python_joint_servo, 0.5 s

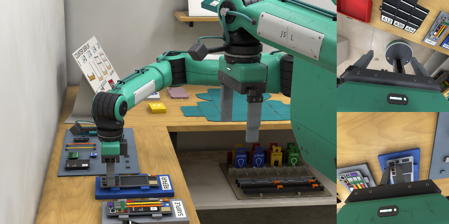R joints 84 48 -90 98 85 -86 60, 606 -264 38, 0 -1 -100, -16 -99 1, 16. L joints 126 48 -95 116 121 -100 69, 449 203 333, 0 0 -100, 0 -100 0, 110. Torso joints 547. Camera 845 1102 649, -27 -92 -29, -96 27 1
right.servo_j([1.462, 0.837, -1.571, 1.713, 1.479, -1.503, 1.045])
right.gripper.move(0.016)
left.servo_j([2.199, 0.844, -1.652, 2.019, 2.116, -1.738, 1.205])
left.gripper.move(0.110)
torso.move(0.547)

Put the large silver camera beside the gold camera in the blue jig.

right.servo_j([1.508, 0.904, -1.578, 1.737, 1.515, -1.523, 1.000])
left.servo_j([2.204, 0.841, -1.649, 2.014, 2.121, -1.743, 1.204])
torso.move(0.544)
